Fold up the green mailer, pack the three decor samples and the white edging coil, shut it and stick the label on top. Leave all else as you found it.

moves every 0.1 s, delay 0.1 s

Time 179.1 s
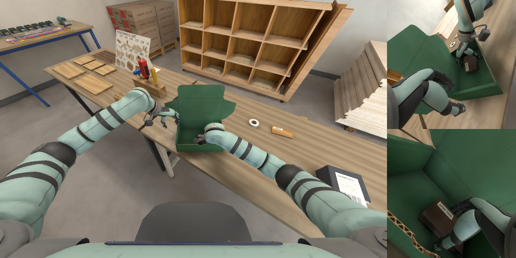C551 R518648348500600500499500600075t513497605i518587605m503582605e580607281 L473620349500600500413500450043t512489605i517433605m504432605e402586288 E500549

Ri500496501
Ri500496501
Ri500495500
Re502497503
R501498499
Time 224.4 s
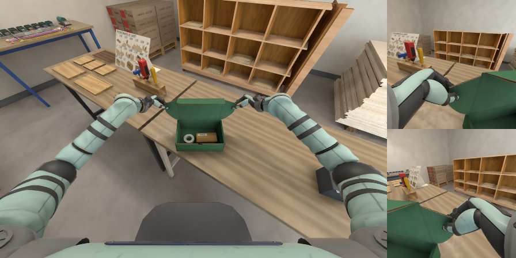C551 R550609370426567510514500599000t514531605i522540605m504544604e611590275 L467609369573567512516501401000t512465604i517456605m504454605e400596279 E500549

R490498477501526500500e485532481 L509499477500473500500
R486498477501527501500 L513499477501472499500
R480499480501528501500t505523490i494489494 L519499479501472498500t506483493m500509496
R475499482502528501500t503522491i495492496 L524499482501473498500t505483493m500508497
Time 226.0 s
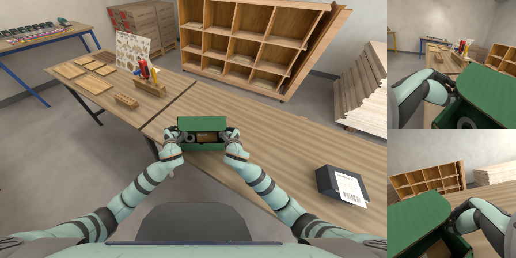C551 R536626344454553571583499555001t510533605i517548607m503544605e587622248 L481625343545553572585501447002t512467604i523450607m504454606e429625251 E500549

hold
Lt500480492i493520492
Rt502515495i500485495m501497499 Lt500482493i493519492m500503498
R498501501t501505499i500495499m500499500 L501502501t500485494i494517493m500502499
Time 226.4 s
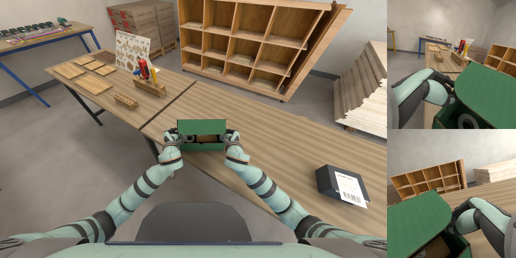C551 R537626343453553571583499555002t509532605i517548607m503544605e587622248 L481626343545552572584501446002t511467604i523450607m504454605e429625250 E500549

R499501502t501500500i499500500m500501500 Lt499487495i496515494
R500500502t500499500i498501500 L501501501t499488496i498513495m500502500
R501500503t500499500i499502500m500503500 L501501502t499489497m500501500
R502500503t501499499i500505500m500503500 Lt499490497i499512496
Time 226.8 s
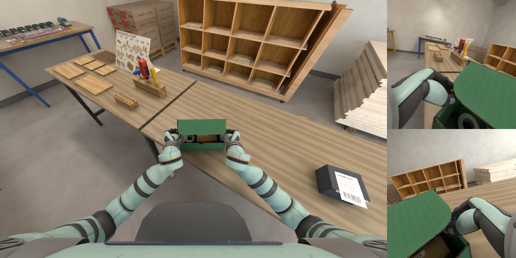C551 R537626343453553570583500556005t509529605i517549607m503545605e588621248 L481626343546553572584501446002t511467604i518451606m504453605e429625251 E500549

R502499500500499500500t501501499m500502500 L501501502500500500500i498511496
R501498489t502496499i500509499m500506500 L502501501500493500500t500489497
R501497479499499499500t503490499i500515497m500512500 L503501500499488499500t500490497
R507494477498496496500t503485500i500517496m500514500e515495486 L503500498499488499500i499510497
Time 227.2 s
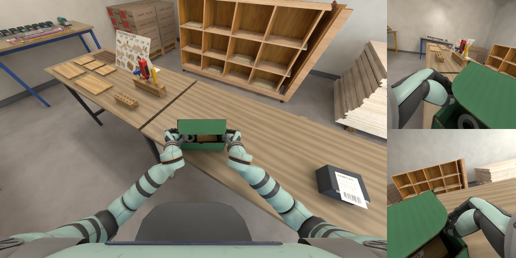C551 R538626340452553570582500557012t510527604i517553608m503550605e590621243 L482626343540553575588501453002t510467604i517451606m504453605e436626249 E500549

R513489480497492493500t502483500i500516498m500516501e527488492 L502500498500490500500
R520484486495488488500t501484500i500512500m500517500e538478501 L502500499
R523480491493484484500m500512500 L501500499499499500500
R517476494492481483500
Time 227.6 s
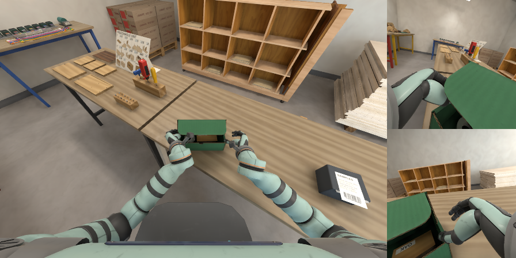C551 R545622333451564559573492568049t512509604i517572605m503569605e605612244 L482627343531553579593500463001t510466604i517452606m504453605e442626249 E500549

R509473497491481482500
R497471501491482482500e520468537
R487469503492482482500e508472546 L500500500
R479469505492482482500e497475552
